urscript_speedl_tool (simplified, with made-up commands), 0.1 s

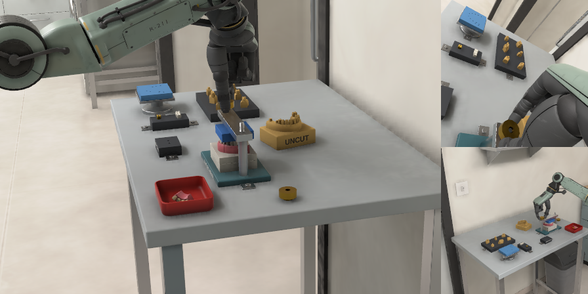R -4 381 1311, 0 100 0, 18 0 98, 11, tips 20 34 148, 21 75 150, 9 54 76, -13 51 68. Camera 495, -1 34 94, 100 4 0

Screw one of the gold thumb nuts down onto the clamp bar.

speedl(in_tool([0.002, -0.005, 0.001, 0.01, 0.02, 1.49]), a=5)
rq_move(255)
set_thumb([0.009, 0.024, -0.008])
set_index([0.001, -0.016, -0.003])
set_middle([0.000, 0.000, 0.000])
set_ring([0.000, 0.000, 0.000])
